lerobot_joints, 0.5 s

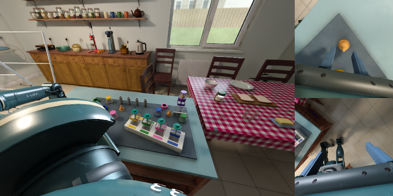R joints -17 142 43 87 -41 103 -150, 393 -276 476, 0 0 -100, 0 -100 0, 110. L joints 85 131 -106 86 -85 71 -63, 45 694 70, 1 -1 -100, 29 96 0, 43. Torso joints 389. Base. Head 46 36. Camera 90 63 533, 56 58 -59, 72 -69 0
{"right_j1.pos": -17.0, "right_j2.pos": 141.5, "right_j3.pos": 42.6, "right_j4.pos": 86.7, "right_j5.pos": -40.8, "right_j6.pos": 103.4, "right_j7.pos": -149.5, "right_grip.pos": 100, "left_j1.pos": 85.1, "left_j2.pos": 130.9, "left_j3.pos": -105.7, "left_j4.pos": 85.8, "left_j5.pos": -84.6, "left_j6.pos": 70.9, "left_j7.pos": -63.1, "left_grip.pos": 39, "t1.pos": 389.0, "forward.pos": 0.0, "left.pos": 0.0, "turn_left.pos": 0.0, "pan.pos": 46.1, "tilt.pos": 36.1}

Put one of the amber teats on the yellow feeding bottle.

{"right_j1.pos": -17.0, "right_j2.pos": 141.6, "right_j3.pos": 42.7, "right_j4.pos": 86.5, "right_j5.pos": -40.7, "right_j6.pos": 103.5, "right_j7.pos": -149.6, "right_grip.pos": 100, "left_j1.pos": 88.3, "left_j2.pos": 129.4, "left_j3.pos": -112.1, "left_j4.pos": 84.2, "left_j5.pos": -85.8, "left_j6.pos": 66.8, "left_j7.pos": -63.0, "left_grip.pos": 39, "t1.pos": 388.0, "forward.pos": 0.0, "left.pos": 0.0, "turn_left.pos": 0.0, "pan.pos": 46.1, "tilt.pos": 36.1}
